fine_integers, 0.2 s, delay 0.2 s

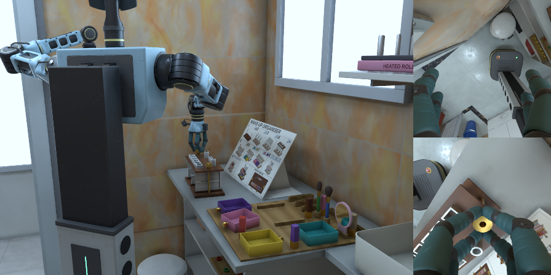R 575 -63 153, 0 0 -100, 98 -22 0, 0, tips 19 -6 132, 19 7 132, -19 8 132, -19 -6 132. L 353 336 450, 0 0 -100, 0 -100 0, 112, tips 19 66 131, 19 -66 131, -19 -66 131, -19 66 131. Base. Camera -952 -696 568, 91 35 -21, 36 -93 -1
57476,-6341,15292,-24529,-19615,-6,0,1896,-611,13216,1857,732,13177,-1857,789,13248,-1857,-601,13178,35296,33630,45046,31411,-7,-26,11170,1858,6609,13105,1857,-6612,13102,-1857,-6611,13102,-1857,6611,13102,0,0,0

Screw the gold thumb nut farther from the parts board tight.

57440,-6371,15225,-30910,-5597,26,0,1806,1082,12248,1857,-1616,11809,-1857,-1784,11799,-1857,1784,11817,35319,33627,45044,31420,-6,-13,11170,1858,6609,13105,1857,-6612,13102,-1857,-6611,13102,-1857,6611,13102,1,-2,-1
